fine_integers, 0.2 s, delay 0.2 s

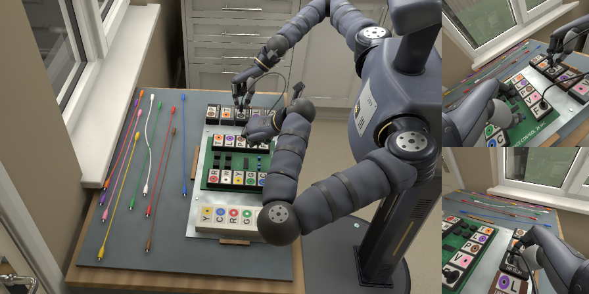R 452 -185 88, 0 50 -86, 100 -1 -1, 0, tips 15 37 125, 16 59 127, 6 45 63, -11 43 56, -22 42 51. L 392 -5 108, -5 -25 -97, -98 19 0, 22, tips 15 -28 125, 24 -66 125, 6 -66 125, -10 -40 66, -21 -40 59. Base. Camera 445 889 977, 5 -70 -71, -100 -8 1
45219,-18498,8847,-19322,-19105,-5126,0,1459,3693,12467,1611,5850,12667,638,4460,6320,-1058,4274,5618,-2225,4159,5067,39170,-475,10799,18723,-22591,2423,2244,1493,-2828,12468,2384,-6562,12516,591,-6582,12512,-965,-4027,6584,-2143,-3953,5926,0,0,0

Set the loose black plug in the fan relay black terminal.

45216,-18557,7737,-19318,-19067,-5040,0,1580,4783,12134,1796,4538,12251,632,4471,6340,-1056,4245,5636,-2189,4160,5052,39157,-477,10800,18725,-22594,2430,2307,1491,-2824,12383,2380,-6540,12514,585,-6572,12524,-972,-3973,6574,-2125,-3953,5939,2,0,3
